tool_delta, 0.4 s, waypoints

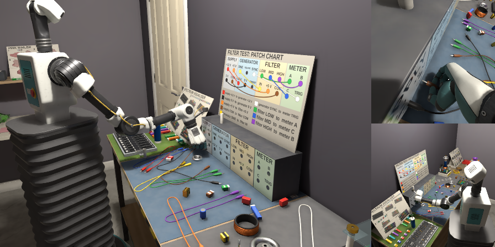R 69 601 1377, 15 89 42, 38 34 -86, 1, tips 17 35 106, 19 56 108, 7 45 63, -10 43 56, -22 42 51. Base. Camera 637, -1 32 95, 100 3 0

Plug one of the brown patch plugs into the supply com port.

R506499502500500500499t502508497i502491495m500500500r500500500l500500500 B500500500
